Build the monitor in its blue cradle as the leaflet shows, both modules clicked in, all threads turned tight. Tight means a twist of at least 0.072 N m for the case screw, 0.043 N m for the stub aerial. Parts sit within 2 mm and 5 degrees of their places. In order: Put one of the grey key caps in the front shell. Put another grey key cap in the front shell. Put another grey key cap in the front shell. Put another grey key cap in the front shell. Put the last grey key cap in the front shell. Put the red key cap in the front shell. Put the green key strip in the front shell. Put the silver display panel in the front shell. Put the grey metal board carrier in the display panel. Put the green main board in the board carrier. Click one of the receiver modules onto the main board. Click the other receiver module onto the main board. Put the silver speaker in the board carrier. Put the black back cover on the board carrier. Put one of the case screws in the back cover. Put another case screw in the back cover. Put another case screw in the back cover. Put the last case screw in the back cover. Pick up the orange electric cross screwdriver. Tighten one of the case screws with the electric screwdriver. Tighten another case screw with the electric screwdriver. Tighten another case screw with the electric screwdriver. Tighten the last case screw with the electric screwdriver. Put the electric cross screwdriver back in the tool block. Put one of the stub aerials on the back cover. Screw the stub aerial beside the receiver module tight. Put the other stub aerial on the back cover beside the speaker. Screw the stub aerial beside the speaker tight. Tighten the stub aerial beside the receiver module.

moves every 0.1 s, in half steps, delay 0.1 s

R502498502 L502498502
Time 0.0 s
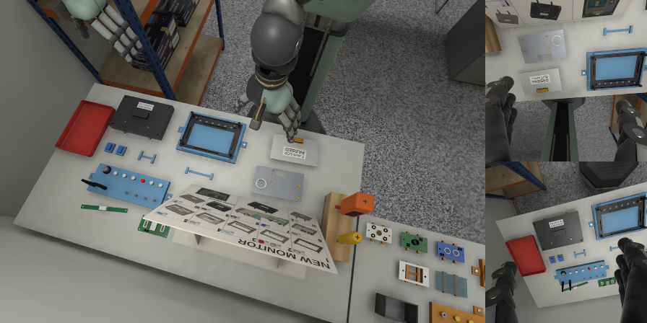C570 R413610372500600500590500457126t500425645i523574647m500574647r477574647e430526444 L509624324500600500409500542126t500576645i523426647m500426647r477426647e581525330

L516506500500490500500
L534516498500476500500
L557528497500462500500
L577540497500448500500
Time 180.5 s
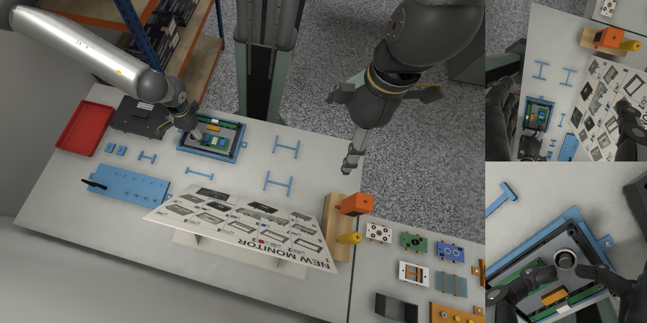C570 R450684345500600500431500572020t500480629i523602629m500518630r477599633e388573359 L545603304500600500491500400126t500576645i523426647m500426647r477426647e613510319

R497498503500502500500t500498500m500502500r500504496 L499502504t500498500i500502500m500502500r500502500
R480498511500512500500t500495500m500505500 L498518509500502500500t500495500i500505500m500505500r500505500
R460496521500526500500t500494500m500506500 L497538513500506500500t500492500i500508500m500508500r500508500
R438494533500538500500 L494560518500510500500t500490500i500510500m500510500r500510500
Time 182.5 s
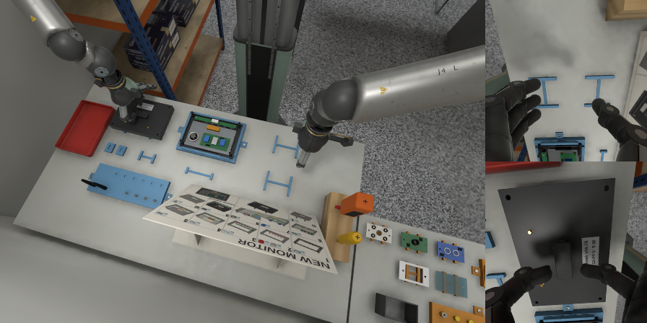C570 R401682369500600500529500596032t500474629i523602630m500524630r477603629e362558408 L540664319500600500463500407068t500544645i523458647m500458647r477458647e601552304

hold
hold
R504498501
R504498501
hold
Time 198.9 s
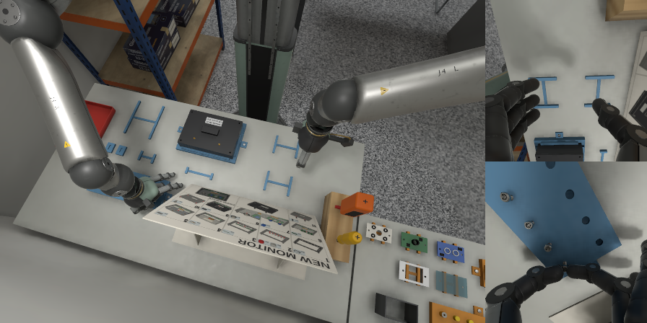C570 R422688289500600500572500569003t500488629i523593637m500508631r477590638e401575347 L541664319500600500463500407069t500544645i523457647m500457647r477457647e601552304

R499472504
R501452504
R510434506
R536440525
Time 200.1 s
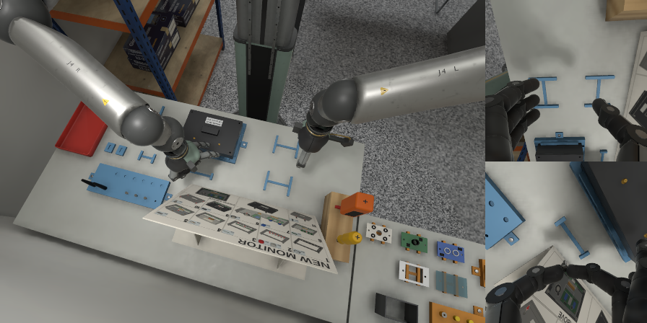C570 R459673312500600499573500569003t500488629i523591639m500508631r477589639e401573347 L541664319500600500463500407069t500544645i523457647m500457647r477457647e601552304

R587500558e548500469
R587500556502500500500e556498467
R582504553e562496465
R561518544e554504475
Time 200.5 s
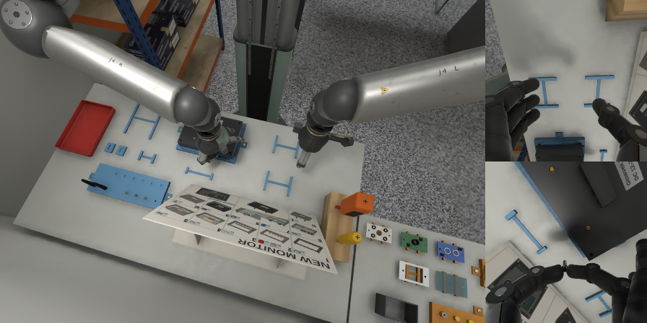C570 R479674324500600500573500569003t500488629i523591639m500508631r477589639e413573340 L541664319500600500463500407069t500544645i523457647m500457647r477457647e601552304

R532530525e533516492
R513522513
R501506506
hold
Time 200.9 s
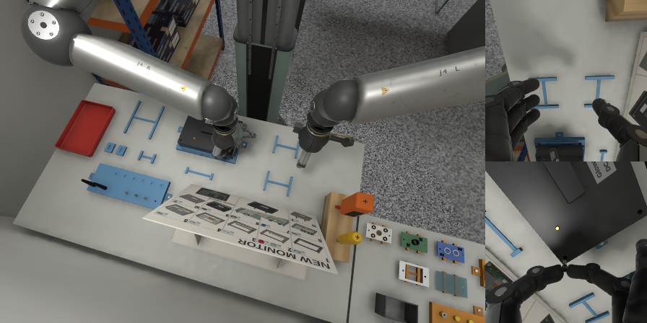C570 R483678327500600500573500569003t500488629i523591639m500508631r477589639e418575339 L541664319500600500463500407069t500544645i523457647m500457647r477457647e601552304

hold
R500506502502500502500
R500512502504500501500
R501510504
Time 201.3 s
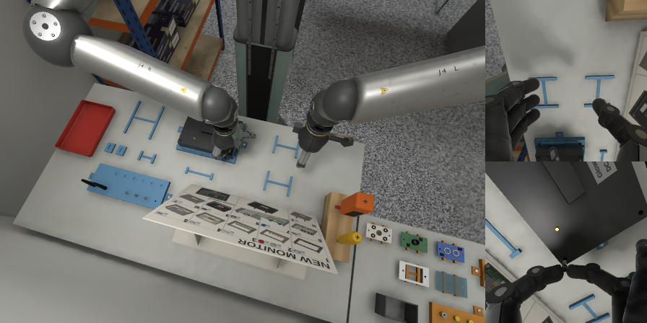C570 R483680328500600502573499569003t500488629i523591639m500508631r477589639e419576339 L541664319500600500463500407069t500544645i523457647m500457647r477457647e601552304

R498506502
R497504503
R498504502
R498504502
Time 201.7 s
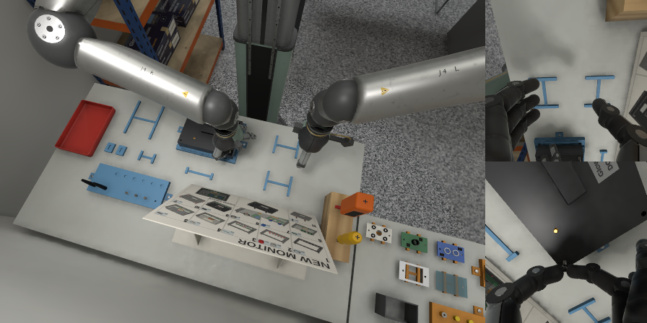C570 R483681328500600502573499569003t500488629i523591639m500508631r477589639e419577339 L541664319500600500463500407069t500544645i523457647m500457647r477457647e601552304

R498504502
hold
hold
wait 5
R498502500
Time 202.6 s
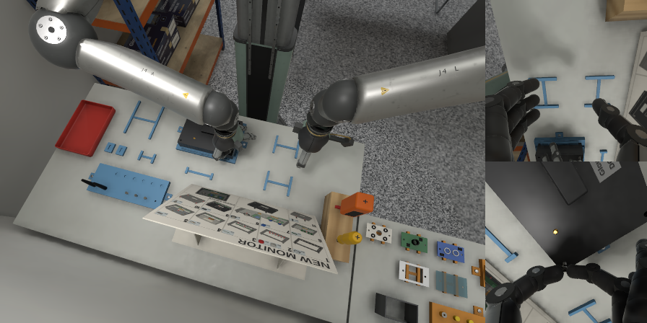C570 R483682328500600502573499569003t500488629i523591639m500508631r477589639e419577339 L541664319500600500463500407069t500544645i523457647m500457647r477457647e601552304

R498506502
R498508502
R498508502
hold
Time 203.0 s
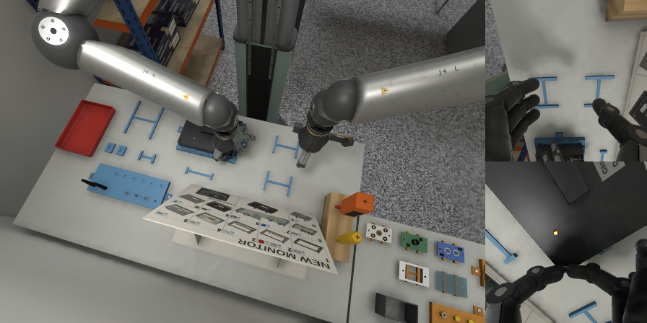C570 R483683328500600502573499569003t500488629i523591639m500508631r477589639e419578340 L541664319500600500463500407069t500544645i523457647m500457647r477457647e601552304

hold
Rm500497499
Rt500501500m500499500
Rt500499500m500501500
hold
Rt500498500
Rt500498500m500502500
Rt500497500m500503500
Rt500498500i500503498m500504500r500503498
Rt500499500i500507495r500508494
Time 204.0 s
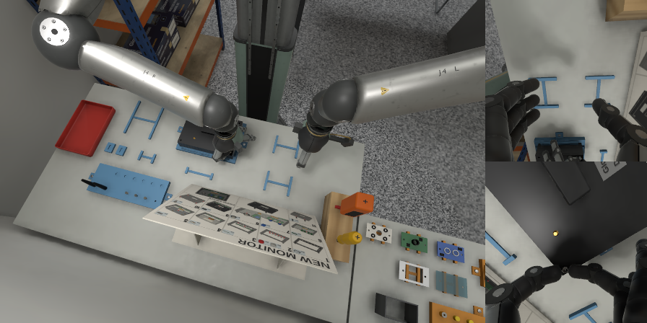C570 R483684328500600502573499569009t500485629i523591638m500512631r477589639e419578340 L541664319500600500463500407069t500544645i523457647m500457647r477457647e601552304

Ri500508493r500510493
R498498502i500506495r500509494
R498488502i500504497r500506495
R498478502i500503498r500503497
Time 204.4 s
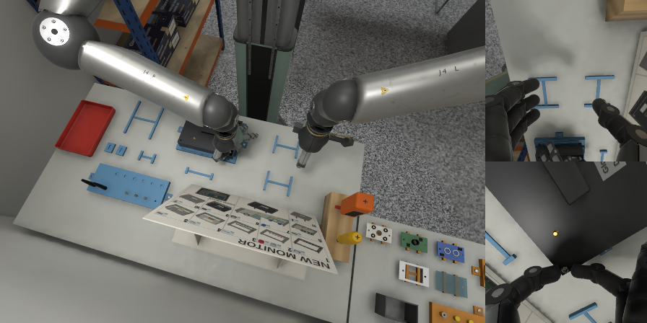C570 R483682328500600502573499569011t500485629i523598633m500513631r477600632e419578340 L541664319500600500463500407069t500544645i523457647m500457647r477457647e601552304

R498482502i500504497r500503498
Ri500503497r500502498
Ri500503497r500503497
hold
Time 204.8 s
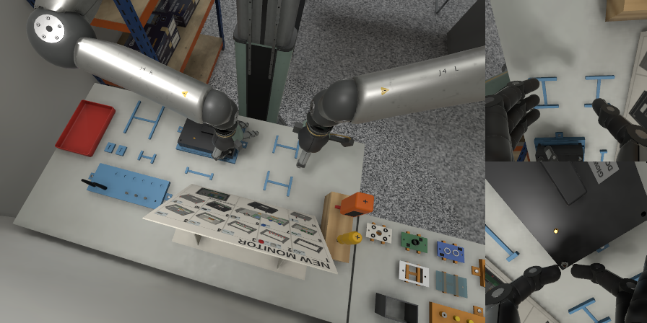C570 R483681328500600502573499569011t500485629i523602630m500513631r477602630e419577339 L541664319500600500463500407069t500544645i523457647m500457647r477457647e601552304

R496498501t500499500m500502500
R485490495500496500500
R468482487500494500500
R445486474498488500500
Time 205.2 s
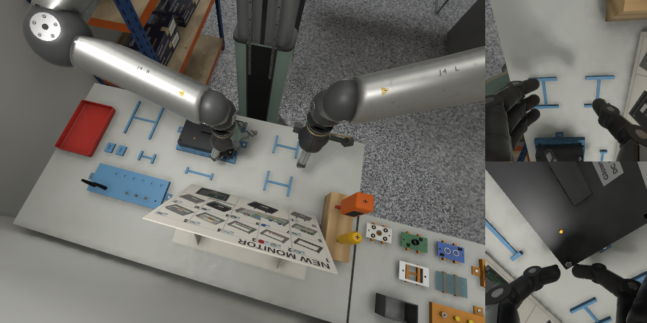C570 R480679326500600502571499570013t500484629i523602629m500515631r477602629e416575339 L541664319500600500463500407069t500544645i523457647m500457647r477457647e601552304

R426494463498484500500
R417498459500482500500
R415500458500482498500
R415498458498482498500
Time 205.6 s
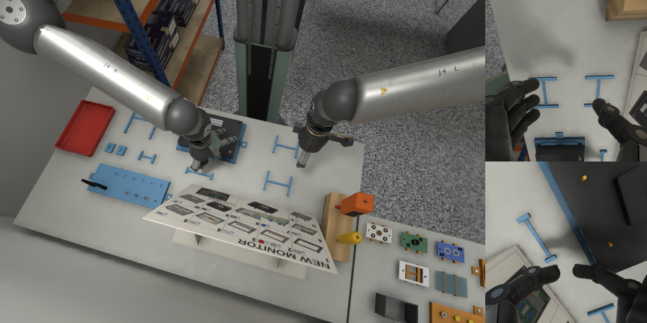C570 R462678317500600502561499579014t500484629i523602629m500515631r477602629e405569343 L541664319500600500463500407069t500544645i523457647m500457647r477457647e601552304

R415498458498480500500
R415498458498480500500e471470509
R415500458500482500500e474472510
R414498456500482498500
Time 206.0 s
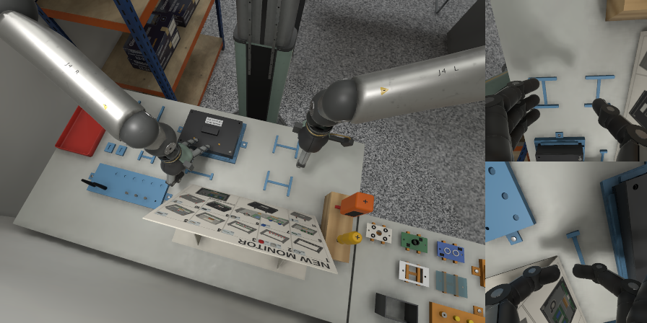C570 R443678307500600501548499587014t500484629i523602629m500515631r477602629e398564346 L541664319500600500463500407069t500544645i523457647m500457647r477457647e601552304

R412500456498482498500
R415500458498482500500
R417500459498482500500
R419506459498482500500
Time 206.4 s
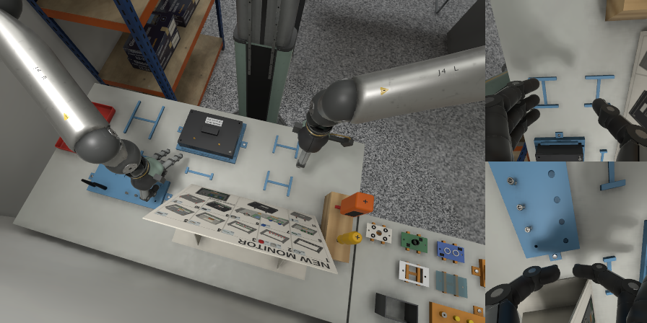C570 R424678297500600500536499593014t500484629i523602629m500515631r477602629e394561348 L541664319500600500463500407069t500544645i523457647m500457647r477457647e601552304

R426518463498484500500
R454534478498490500500
R482542492
R498528502500498500500
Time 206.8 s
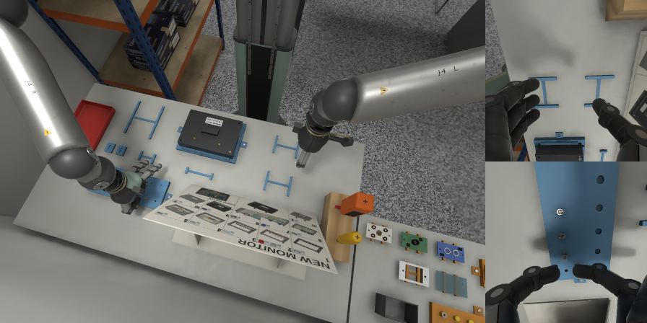C570 R413685291500600500528500596014t500484629i523602629m500515631r477602629e397565346 L541664319500600500463500407069t500544645i523457647m500457647r477457647e601552304

hold
hold
hold
hold
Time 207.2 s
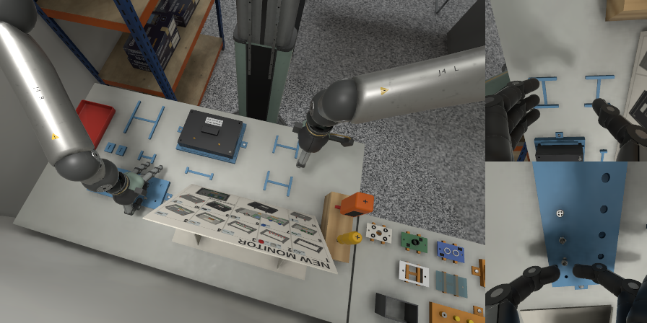C570 R413686291501600500527500596014t500484629i523602629m500515631r477602629e398565346 L541664319500600500463500407069t500544645i523457647m500457647r477457647e601552304

R500508502
R500516500
R500516502
R500510502
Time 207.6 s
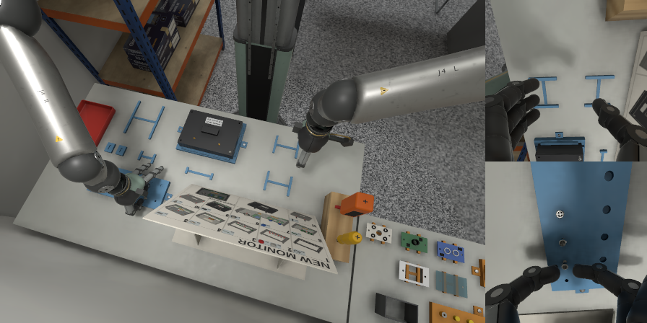C570 R413689291501600500527500596014t500484629i523602629m500515631r477602629e399568346 L541664319500600500463500407069t500544645i523457647m500457647r477457647e601552304

hold
hold
R500498502
hold
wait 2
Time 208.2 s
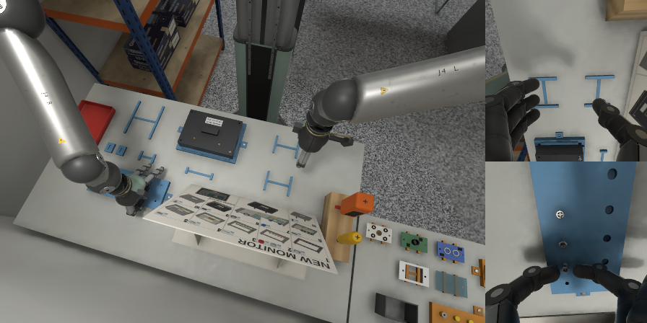C570 R413690291500600500527500596014t500484629i523602629m500515631r477602629e399568346 L541664319500600500463500407069t500544645i523457647m500457647r477457647e601552304

Rt500504500m500496500
Rt500505500m500495500
Rt500505500m500495500
Rt500504500m500495500
Rt500504500m500495500
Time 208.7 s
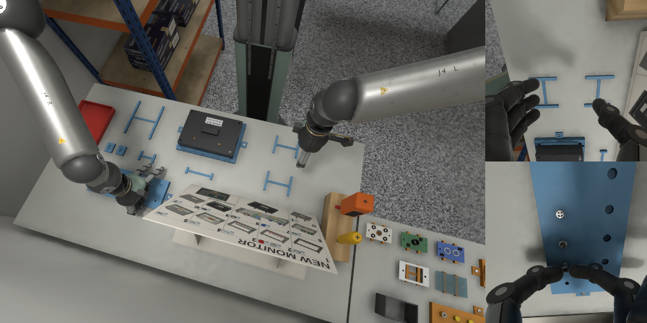C570 R413690291500600500527500596003t500489629i523602629m500510631r477602629e399568346 L541664319500600500463500407069t500544645i523457647m500457647r477457647e601552304

Rt500501500m500497500
Rt500501498i500499501m500497497r500498501
Ri500495505m500496497r500495505
Rt500503498i500494505m500495497r500495504
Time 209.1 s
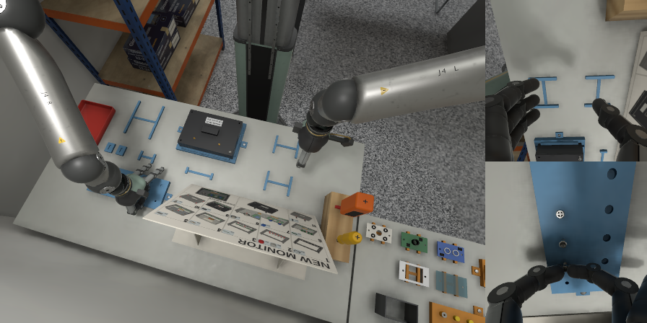C570 R413690291500600500527500596003t500488629i523601630m500509631r477601631e399568346 L541664319500600500463500407069t500544645i523457647m500457647r477457647e601552304

Ri500494505m500496498r500494505
Ri500495504r500496503
Ri500495504
hold
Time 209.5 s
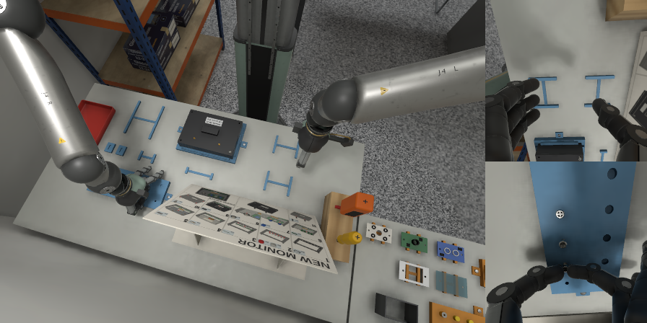C570 R413690291500600500527500596003t500488629i523594636m500509631r477592638e399568346 L541664319500600500463500407069t500544645i523457647m500457647r477457647e601552304

R500494502
R500488502i500500499r500503498
R500480502
R500476502i500499500
